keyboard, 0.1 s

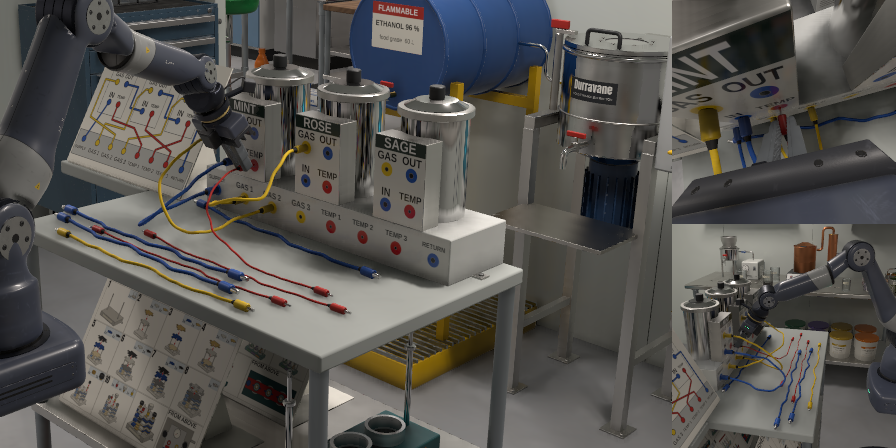R -170 577 2068, 36 85 38, 73 0 -69, 11. Base. Camera 703, 1 32 95, 100 -2 0

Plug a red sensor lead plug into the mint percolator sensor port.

> d3 w3 x11
